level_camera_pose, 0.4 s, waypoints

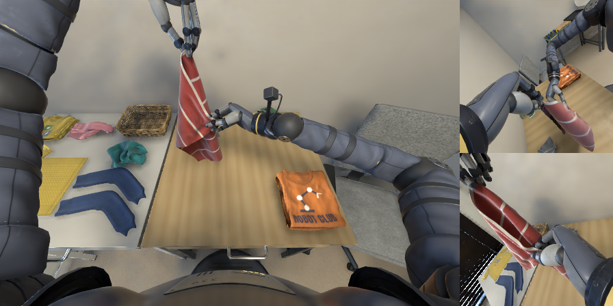R -61 321 365, -94 31 -17, -18 0 98, 0, tips 14 44 124, 22 51 126, 3 51 126, -13 47 121, -27 49 109. L -95 139 400, 17 98 -10, -98 18 7, 0, tips 16 -42 124, 22 -50 126, 5 -47 126, -12 -47 122, -28 -49 109. Base. Head 0 52. Camera 1406, 0 79 61, 100 0 0
R485580341406531483482500598000t500500500i500500500m500500500r500500500l500500500 L476535350517598490402518507000t500500500i500500500m500500500r500500500l500500500 B500500500 E500500

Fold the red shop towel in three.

Rt506537479i497479489m502489494 L476535350517598490402518508000t505463478i497522489m500510494r500499500 E499500
